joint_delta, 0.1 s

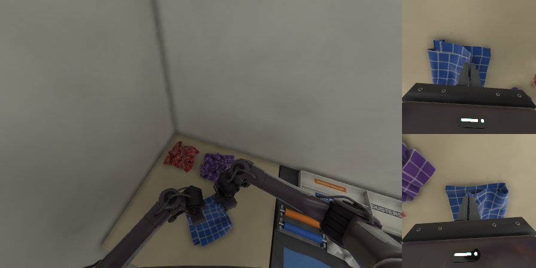R joints 33 27 -65 82 -68 -47 9, 400 -95 879, 3 2 -100, -91 -41 -4, 2. L joints 1 10 -36 90 -44 -81 14, 345 30 881, 4 1 -100, 91 40 4, 2. Torso joints 942. Base. Head 0 49. Camera 133 -1 1651, 66 0 -75, 0 -100 0

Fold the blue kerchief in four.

R513465489428525513463501 L532501496443484540512502 B500500500
